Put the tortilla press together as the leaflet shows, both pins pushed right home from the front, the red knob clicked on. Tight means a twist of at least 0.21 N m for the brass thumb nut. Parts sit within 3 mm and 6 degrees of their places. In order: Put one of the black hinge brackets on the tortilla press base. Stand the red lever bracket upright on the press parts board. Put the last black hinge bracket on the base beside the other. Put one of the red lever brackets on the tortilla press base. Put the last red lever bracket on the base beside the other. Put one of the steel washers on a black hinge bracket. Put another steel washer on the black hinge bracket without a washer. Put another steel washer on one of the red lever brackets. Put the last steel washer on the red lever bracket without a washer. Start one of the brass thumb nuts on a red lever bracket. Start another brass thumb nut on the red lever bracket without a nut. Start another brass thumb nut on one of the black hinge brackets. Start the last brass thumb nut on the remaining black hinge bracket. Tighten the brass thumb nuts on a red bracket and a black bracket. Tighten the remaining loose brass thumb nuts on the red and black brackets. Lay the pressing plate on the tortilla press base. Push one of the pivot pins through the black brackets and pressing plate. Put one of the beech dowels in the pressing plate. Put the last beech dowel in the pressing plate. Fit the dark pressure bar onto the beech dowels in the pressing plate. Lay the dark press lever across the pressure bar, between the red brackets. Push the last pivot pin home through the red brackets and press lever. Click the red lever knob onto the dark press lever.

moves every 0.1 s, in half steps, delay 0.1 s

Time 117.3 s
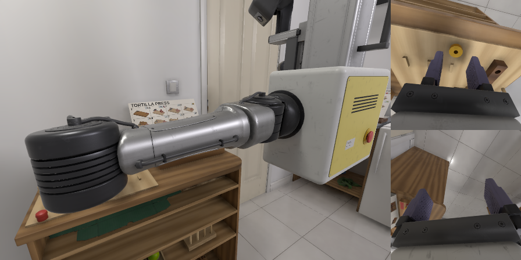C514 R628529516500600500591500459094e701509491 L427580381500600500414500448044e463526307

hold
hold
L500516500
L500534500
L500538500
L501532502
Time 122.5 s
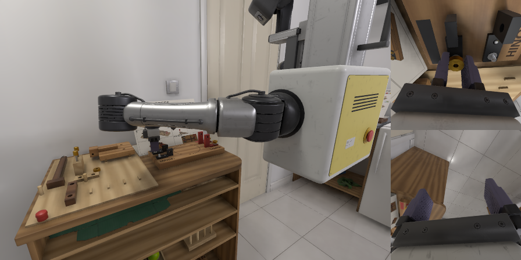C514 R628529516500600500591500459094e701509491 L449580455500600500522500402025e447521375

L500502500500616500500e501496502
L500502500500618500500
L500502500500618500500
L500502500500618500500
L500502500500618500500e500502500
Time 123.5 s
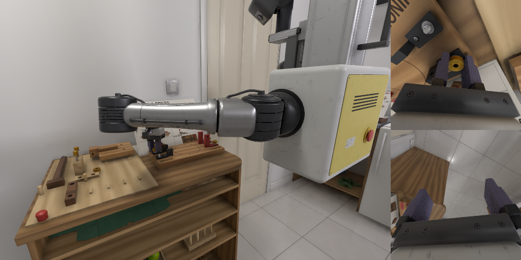C514 R628529516500600500591500459094e701508491 L449580455500600500407500537025e447522374

L500502500500618500500
L500502500500616500500e500502500
L500502500500618500500
L498502501500616500500e501498502
L498502501500616500500
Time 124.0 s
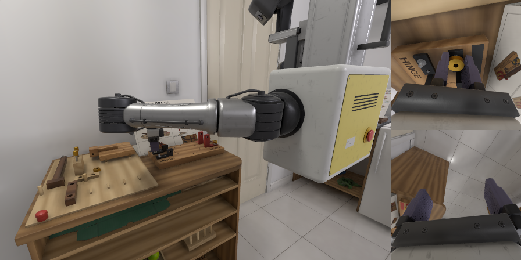C514 R628529516500600500591500459094e701508492 L449580455500600500480500598025e447522374

L498502501500618500500
L498502501500618500500e501500502
L498502501500616500500
L498502501500616500500
L498502501500608500510e501500502
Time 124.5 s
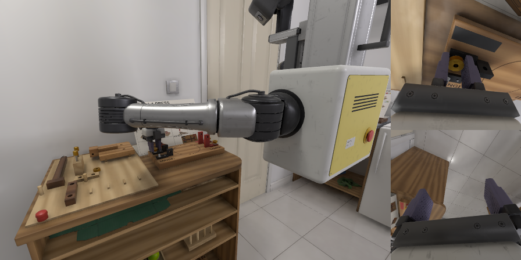C514 R628529515500600500591500459094e701509492 L449580455500600500585500553025e447522375

L498502501500570500500
L500502500500528500500
L500502500500506500500
hold
hold
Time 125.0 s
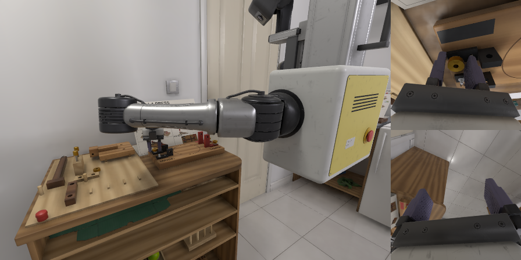C514 R628529516500600500591500459094e701509492 L449580455500600500599500513035e447522374

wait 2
L498476501
L496454500500498500500
L484454491500486500500
L469468482500468500500
L455484473500440500500
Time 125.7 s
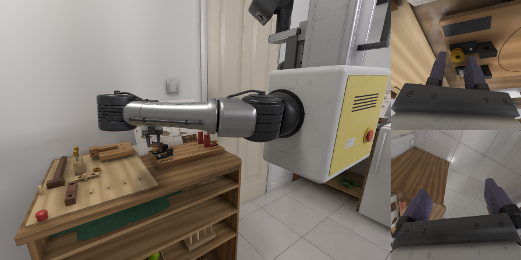C514 R628529516500600500591500459094e701509491 L448573455500600500599500517035e446520373

L444496468500418500509e497494471
L445504470500408500500e498496477
L449506473500408500500e498500479
L453508473500408500500
L456510474500406500500
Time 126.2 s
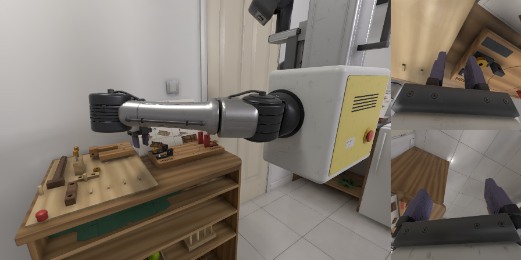C514 R628529516500600500591500459094e701509492 L434572447500600500562500578035e446519366

L456510476500408500500
L456510476498408501500
L458508476498406501500e500496489
L459508477501406502500
L456508476501408502500
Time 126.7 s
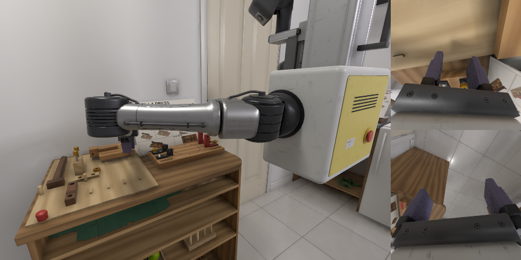C514 R628529516500600500591500459094e701509492 L422574440500600500479500598044e446520362

L456512474500406500500
L456510476500406500500
L456510474500408500500e500500496
L452510472500408500500e499496498
L448508471500408500500
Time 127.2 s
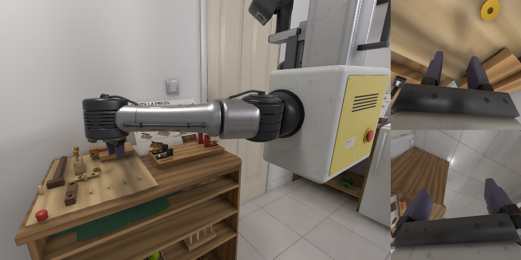C514 R628529516500600500591500459094e701509491 L411577433500600500411500546044e446521360

L443508469500412500500
L442510467500420500500
L450506472498450501500
L464502480498480501500
L482500492
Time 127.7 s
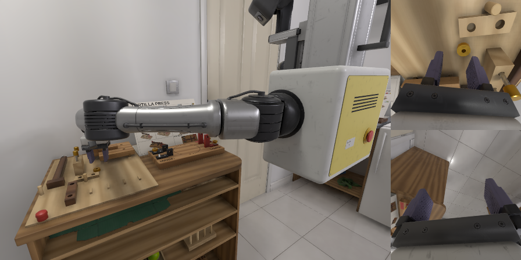C514 R628529515500600500591500459094e701509492 L396579425501600500403500474044e446522361

hold
L500500500
hold
L499504498
L500518500
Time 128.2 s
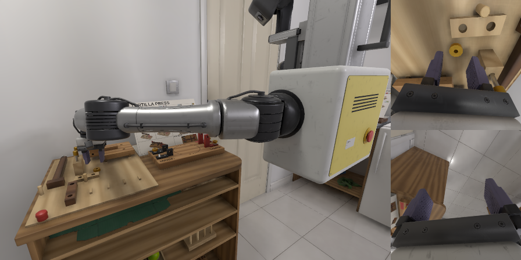C514 R628529516500600500591500459094e701509492 L394579423500600500404500473044e446523361

L502532499
L502536499
L500532500501500502500
L500526500
L500520500
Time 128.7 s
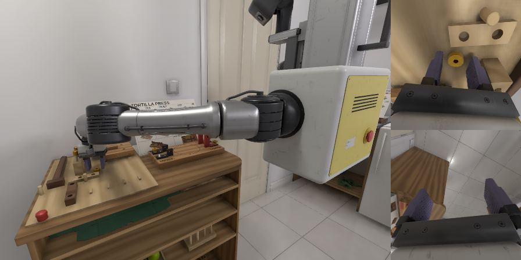C514 R628529516500600500591500459094e701509492 L394587423500600500404500473044e446526362

L500512500
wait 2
L501498502500500500460
L500500500500500500460
L500500500500500500460
hold
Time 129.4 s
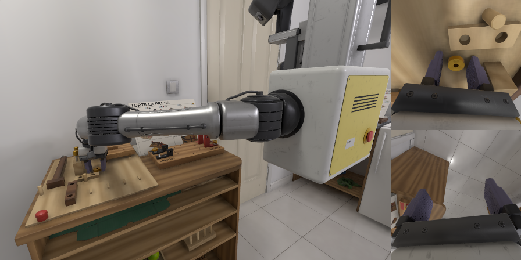C514 R628529516500600500591500459094e701509492 L394589423500600500404499473044e446527362

hold
L500500500500500500463
hold
hold
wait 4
R473510491500496500460 L503480501
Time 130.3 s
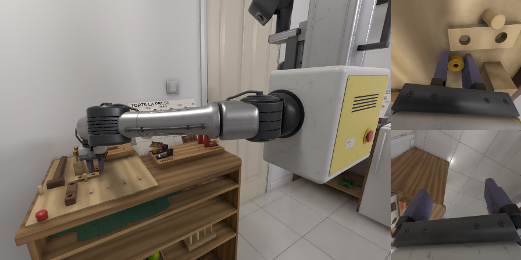C514 R628529516500600500591500459094e701509492 L394589423500600500404499473027e446527362

R443520481500488500460 L507462502500498500500e500480489
R417530475500470500460 L522456506500488500500e499476481
R400534469500452500500 L543460511500474500500e500476478
R394538464500438500460 L572470519500452500500
R394538464501430502460e411488548 L595476527501432497500
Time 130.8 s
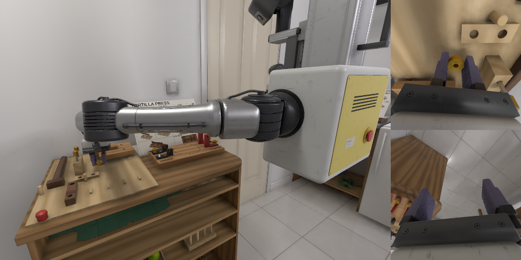C514 R611535510501600500598499479082e690506499 L399581425499600500407499463027e446522358

R394538466499426503462e405490544 L603484528501420497500
R392538465498420501500e394494542 L603488528499412498500
R392538467500418500500e388504538 L601492527500410500500
R390538466501416502500e388510531 L602494529500410500500
R392538465499416503500e387512523 L603496528501414497500
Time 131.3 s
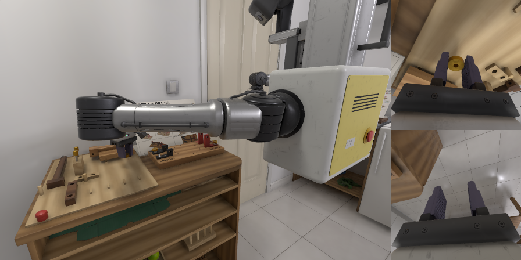C514 R585544501501600500591499541041e663504511 L423577432499600500449499414027e446520354

R392540467500416500500 L606498529501418497500
R392538467500420500500 L598498526500434500500
R392538467501424502500 L584500523500452500500
R392538465501430502500 L563502518501472497500
R392538467501436502500e389520486 L541502512
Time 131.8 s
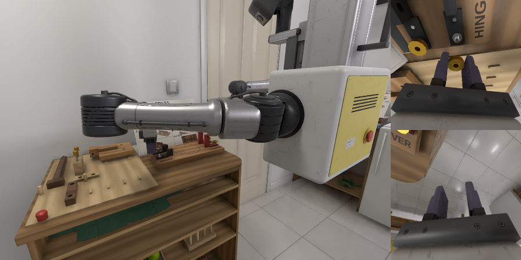C514 R553556490501600500530500595035e631509514 L452576440499600500522500402027e446519359

R400534470501452502500e402514481 L519500505500498500500
R415528475501468502500
R440522483500484500500
R461514489
R481506497
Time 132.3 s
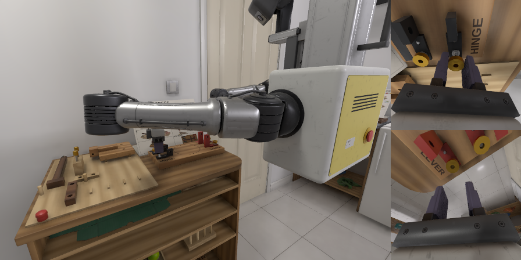C514 R529564482501600500491500600035e606514509 L457576441499600500526500404027e446519361

hold
hold
R500500500
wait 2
R498500501
R496502500
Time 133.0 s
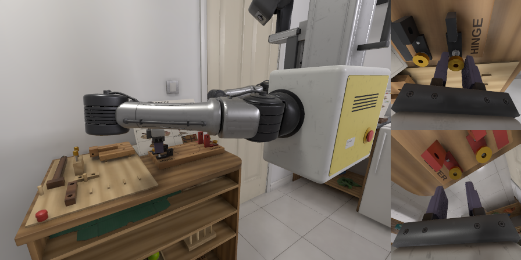C514 R527565481500600500491500600035e604515508 L457576441500600500526500403027e446519361

R493502498
hold
R498500501
hold
hold
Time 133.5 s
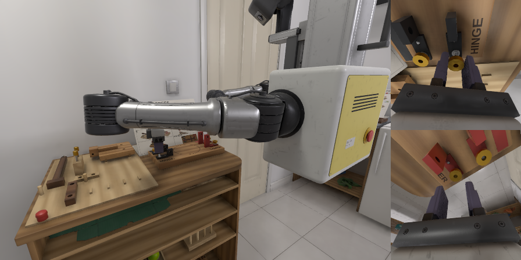C514 R526565481501600500491500600035e603515507 L457576441500600500526500403027e446519361

L500508500
L500518500
L500520500
L500516500
hold
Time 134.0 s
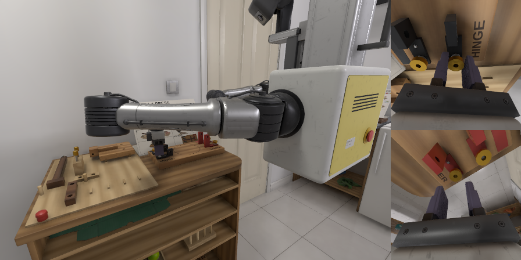C514 R526565481501600500491500600035e603515507 L457579441500600500526500403027e446520362

L500502500
hold
hold
L500502500500546500500e500498500
L500502500500590500500
L500502500500606500500
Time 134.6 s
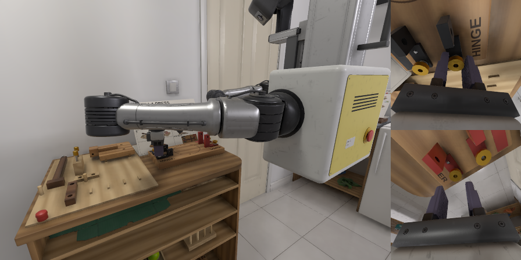C514 R526565481500600500491500600035e603515507 L457580441500600500513500401027e446520362

L500502500500606500500e501496502
L500502500500608500500
L500502500500610500500
L500502500500608500500
L500502500500608500500e501496502
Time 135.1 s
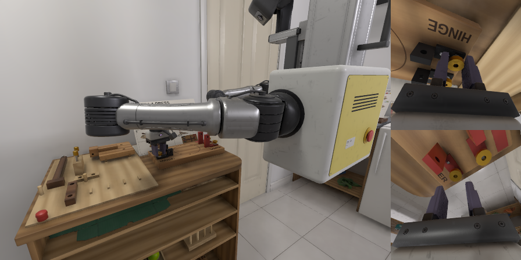C514 R526565481500600500491500600035e603515507 L457580441500600500417500444027e446520362

L500502500500608500500
L500502500498608501500
L500502500498608501500
L500502500500608500500e500500500
L500502500500606500500
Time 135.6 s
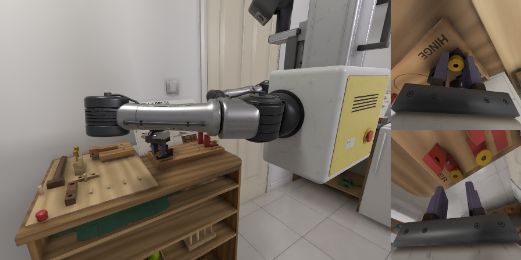C514 R526565481500600500491500600035e603515507 L457580441500600500405500532027e446520362

L500502500500608500500
L500502500500608500500e501496502
L500502500500606500500
L500502500500608500500
L500502500500608500500
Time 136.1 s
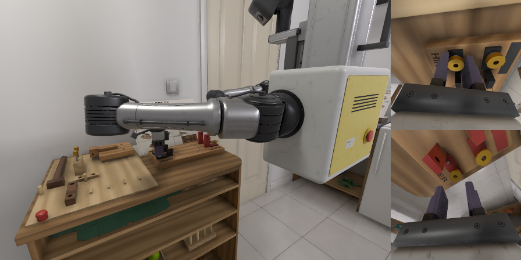C514 R526565481500600500491500600035e603515507 L457580441500600500476500597027e446520362

L500502500500608500500e500498500
L500502500500608500500
L500502500500608500500
L500502500500608500500
L500502500500608500500e501496502
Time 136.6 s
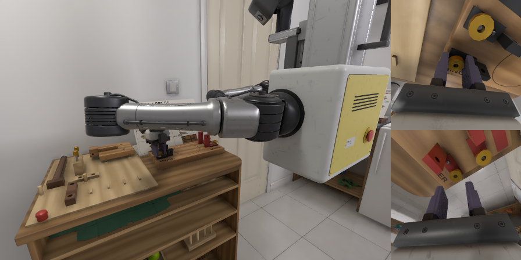C514 R526565481500600500491500600035e603515507 L457580441500600500577500564027e446520362

L500502500500600500510
L500502500500564500508
L500502500500526500500
hold
hold
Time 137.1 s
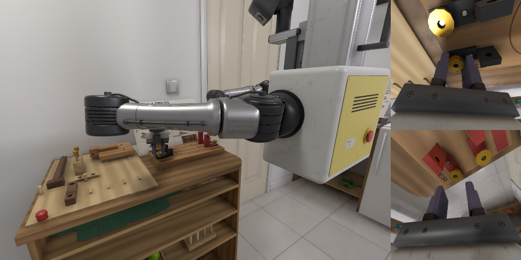C514 R526565481500600500491500600035e603515507 L457580441500600500600500509031e446520362

L500498500500500500500
L500498500
hold
hold
R497522499 L500500500500454500500
R497546499 L500500500500406500500
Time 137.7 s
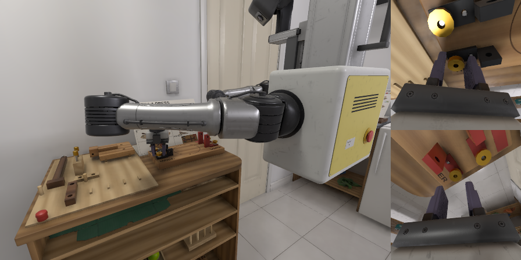C514 R526565481500600500491500600035e603515507 L457580441500600500600500509035e446520362

R499554498 L500500500500388500500e500498500
R500550500501500502500 L500500500500388500500
R498542501 L500500500500388500500
R500530500 L500502500500386500500e501494502
R500516500 L500500500500386500500
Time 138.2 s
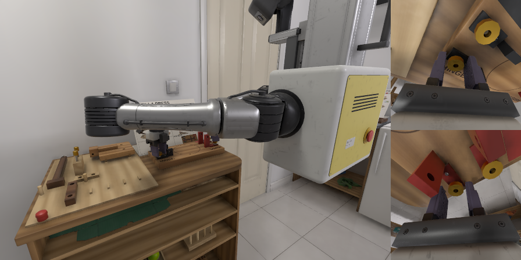C514 R525578481500600500491500600035e602522507 L457580441500600500549500587035e446521361

L500498500500388500500
L500500500500388500500
L500500500500388500500
L500500500500388500500e500498500
L500502500500388500500
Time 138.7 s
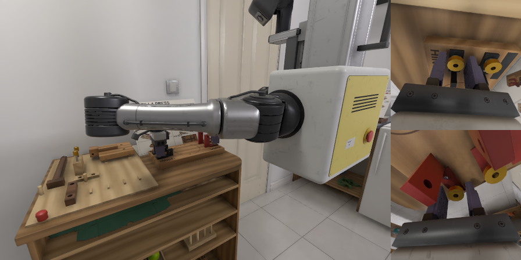C514 R525580481500600500491500600035e602523507 L457580442500600501448499585035e446521361

L500500500500388500500
L500500500500388500500e500498500
L500500500500388500500
L500500500499388498500
L500500500499388498500e500500500
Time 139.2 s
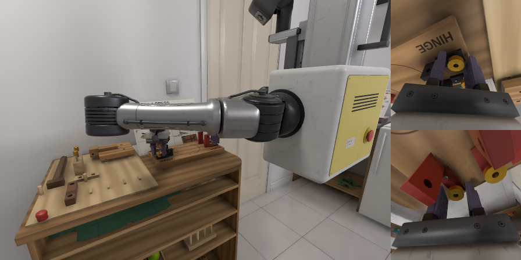C514 R525580481500600500491500600035e602523507 L457580442499600500400499496035e446520362

L500500500500388500500
L500500500500388500500e501494502
L500500500500388500500
L500498500500388500500
L500500500500386500500
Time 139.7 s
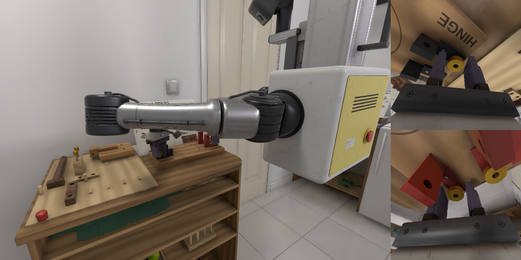C514 R525580481500600500491500600035e602523507 L457580441500600500445500417035e446520362

L500500500500386500500e500500500
L500500500500388500500
L500500500500388500500
R500500500500500500465 L500502500500396500465e501496502
L500500500500436500500
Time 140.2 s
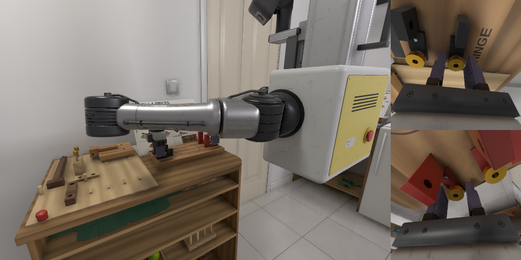C514 R525580481500600500491500600035e602523507 L457580442500600500546500411035e446521362

L500498500500478500500
R500500500 L500500500500496500500
hold
hold
hold
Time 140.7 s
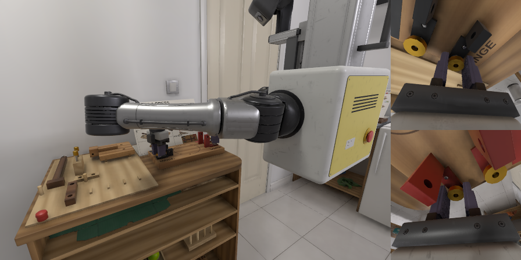C514 R525580481500600500491500600027e602523507 L457580441500600500577500436027e446520362

hold
R500500500500548500500 L500500500500548500500
R500500500500596500500 L500500500500596500500
R500500500500614500500 L500500500500612500500
R500500500500616500500 L500500500500612500500e500498500
R500500500500616500500 L500500500500612500500
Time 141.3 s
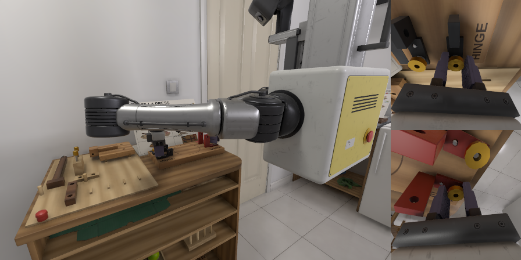C514 R525580481500600500546500589027e602524507 L457580441500600500531500405027e446521362

R500500500500616500500e501496502 L500500500500614500500
R500500500500616500500 L500500500500614500500
R500500500500614500500 L500500500500612500500e501494502
R500500500500616500500 L500500500500614500500
R500500500500616500500 L500502500500614500500
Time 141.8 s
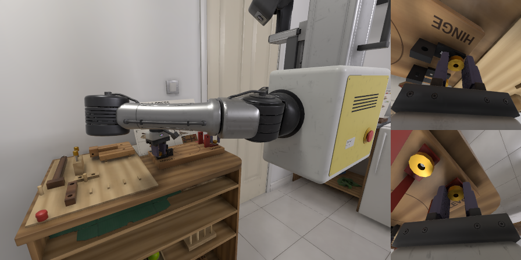C514 R525580481500600500600500500027e602523507 L457580442500600500432500426027e446520362

R500500500500616500500e501496502 L500502500500614500500
R500500500500616500500 L500502500500614500500
R498500501500616500500 L500502500500612500500
R498500501500616500500 L500502500500614500500e501496502
R498500501500616500500 L500502500500614500500
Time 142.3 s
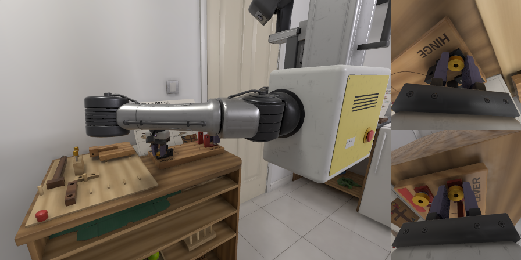C514 R525580481500600500536500407027e602523507 L457580442500600500406500534027e446520362

R498500501500616500500 L500502500500614500500
R498500501500616500500e498496501 L500502500500614500500
R498500501500614500500 L500502500500612500500
R498500501500614500500 L500502500500612500500
R498500501500616500500 L500502500500612500500e501498502
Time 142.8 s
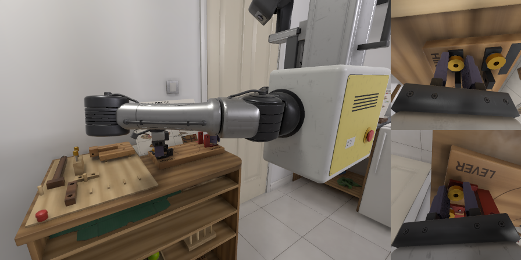C514 R525580481500600500435500424027e602523507 L457580442500600500485500599027e446520362

R498500501500616500500 L500502500500614500500
R498500501500616500500e498496501 L500502500500614500500
R498500501500616500500 L500502500500612500500
R498500501500616500500 L500502500500614500500
R498500501500614500500 L500502500500614500500
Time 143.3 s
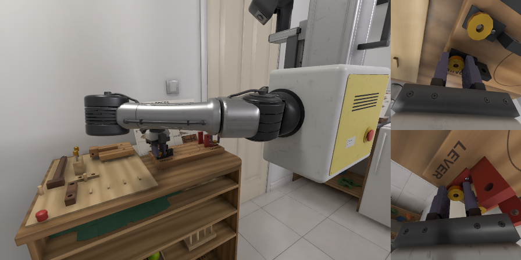C514 R525580481500600500403500523027e602523507 L457580441500600500579500561027e446520362

R500500500500608500510 L500502500500606500510e501496502
R500500500500570500508 L500502500500568500508
R500500500500528500500 L500502500500528500500
hold
hold
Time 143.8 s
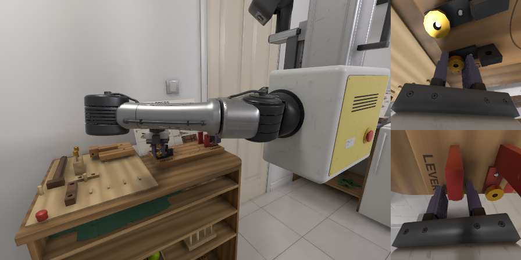C514 R525580481499600500436499577035e602523507 L457580441500600500600500501032e446520362

hold
hold
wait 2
R500500500499454498500e497496497 L500498500500452500500
R500500500499406498500 L500498500500406500500
R498500501500390500500 L500500500500390500500
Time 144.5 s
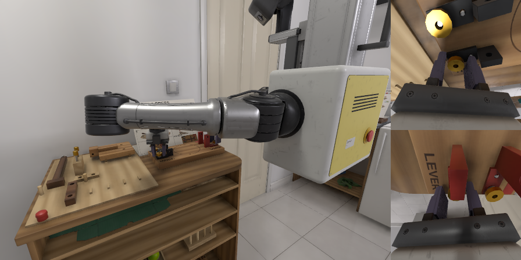C514 R525580481500600500427500568035e602523507 L457581441500600500599500516035e446520362

R500500500500388500500 L500502500500388500500
R500500500500388500500 L500502500500388500500e501496502
R500500500498388501500 L500500500500388500500
R500500500498388501500e500494500 L500498500500388500500
R501500502500388500500 L500500500500388500500
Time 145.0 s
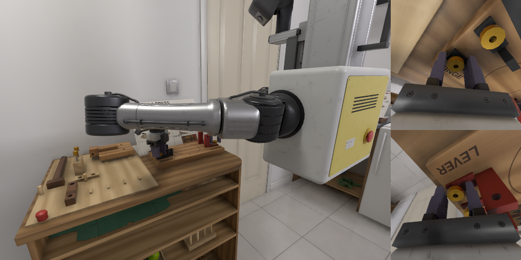C514 R525580481500600500405500470035e602524507 L457581442500600501536499593035e446520362

R500500500501388502500 L500500500500388500500
R500500500500388500500 L500500500500388500500
R500500500500388500500 L500500500500388500500e500500500
R500500500500388500500 L500500500500388500500
R500500500500388500500 L500500500500388500500e500498500
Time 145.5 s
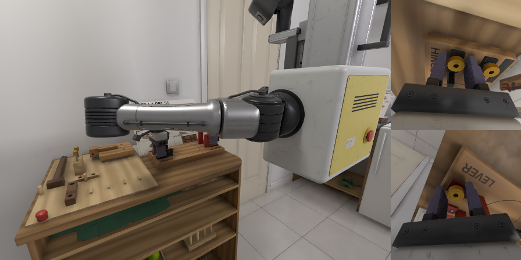C514 R525580481500600500479500402035e602523507 L457581441500600500437499577035e446520361

R500500500500388500500 L500502500499388498500
R500500500500388500500 L500500500499388498500
R500500500500388500500 L500500500500388500500e501494502
R500500500500388500500 L500498500500388500500
R500500500500388500500 L500498500500388500500
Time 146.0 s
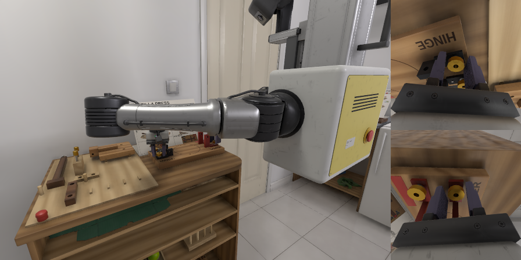C514 R525580481500600500575500433035e602523507 L457581442500600500401500483035e446520362

R500500500500388500500 L500500500500388500500
R500500500499390498500 L500502500500390500500e500498500
R500500500499388498500 L500502500500388500500
R500500500500388500500 L500500500500388500500
R500500500500388500500 L500500500500388500500
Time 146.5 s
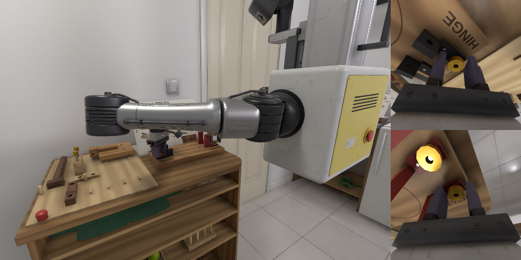C514 R525580481500600500598500521035e602523507 L457581441500600500456500410035e446520362

R500500500500388500500 L500500500500388500500e501494502
R500500500500388500500e500494500 L500500500500388500500
R500500500500396500465 L500498500500396500465
R500500500500432500500 L500500500500432500500
R500502500500474500500 L500500500500474500500
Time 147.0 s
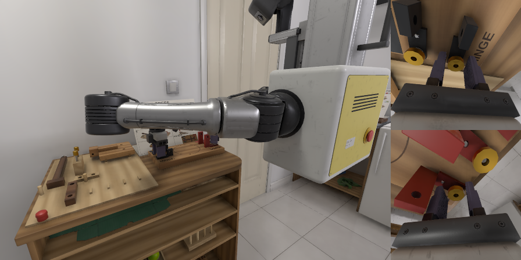C514 R525580481500600501530500595035e602523507 L457580441500600500556500417035e446520362

R500500500500494500500 L500500500500494500500
hold
hold
hold
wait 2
R500500500500548500500 L500500500500548500500
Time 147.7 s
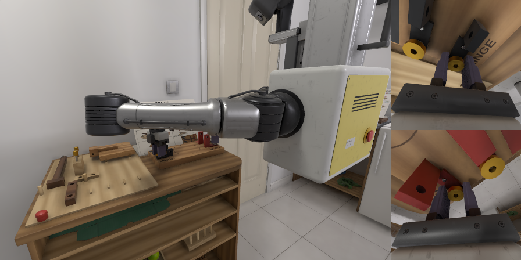C514 R525580481500600500509500600027e602523507 L457580442500600500572500431027e446520362

R500500500500594500500 L500500500500594500500
R500500500500610500500 L500500500500610500500
R500500500500612500500 L500500500500612500500e501496502
R500500500500612500500 L500500500500610500500
R500498500500612500500e501496502 L500500500500612500500
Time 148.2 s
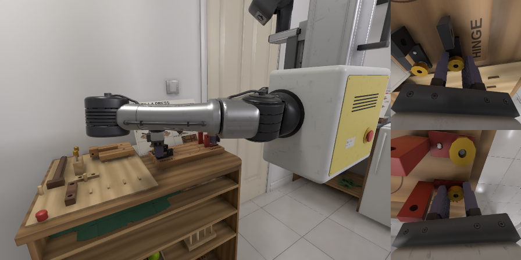C514 R525580481500600501568500573027e602524507 L457580441500600500514500401027e446520362

R500498500500612500500 L500500500500612500500
R500498500500612500500 L500500500500612500500
R500498500500612500500 L500500500500612500500e501496502
R500498500500612500500 L500500500500612500500
R500498500500612500500e501496502 L500500500500612500500
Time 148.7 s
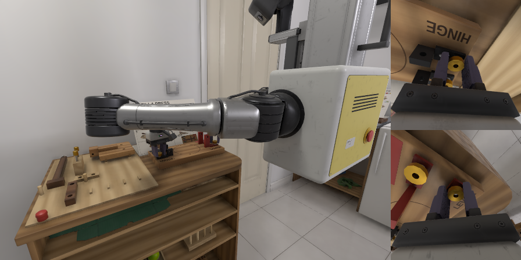C514 R525580481500600500597500476027e602524507 L457581441500600500421500438027e446520362

R500498500500612500500 L500500500500612500500
R498498501500610500500 L500500500500612500500
R498498501500612500500 L500500500500612500500
R498498501500612500500 L500500500500612500500e501494502
R498498501500612500500 L500498500500612500500
